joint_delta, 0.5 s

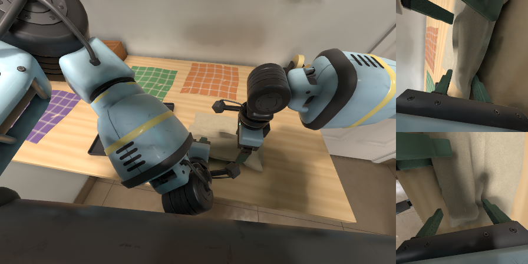R joints 126 32 -97 117 91 -85 0, 432 -103 53, 0 0 -100, 100 -9 0, 93. L joints 140 -1 -126 133 38 -90 52, 422 10 35, 79 -8 -61, -60 5 -80, 45. Torso joints 340. Base. Head 5 55. Camera 208 6 430, 57 5 -82, 9 -100 0

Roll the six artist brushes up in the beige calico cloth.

R501501502493501498494505 L548585579471688653346519 T499
